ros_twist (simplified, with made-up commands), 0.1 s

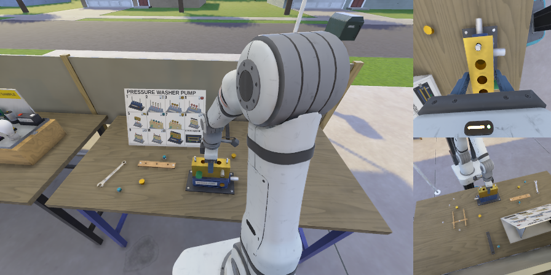R 444 34 138, 0 0 -100, -97 25 0, 59. Base. Camera 6 135 703, 73 -13 -67, -18 -98 0

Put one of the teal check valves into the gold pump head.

twist: {linear: {x: -0.005, y: 0.002, z: 0.101}, angular: {x: 0.00, y: 0.00, z: 0.00}}
gripper: {position: 0.059}
cmd_vel: {linear: {x: 0.000, y: 0.000}, angular: {z: 0.00}}
